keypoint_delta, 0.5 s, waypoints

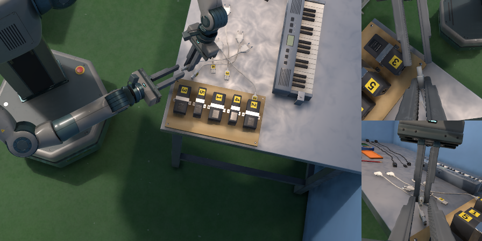R 29 1537 663, 82 23 53, 55 -4 -83, 24. L 69 1546 691, -27 93 -23, -56 4 83, 11. Camera 2430, 2 95 30, 100 -2 0

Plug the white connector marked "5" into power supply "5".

R448481478499499499499499500 L508506482544510495546513530
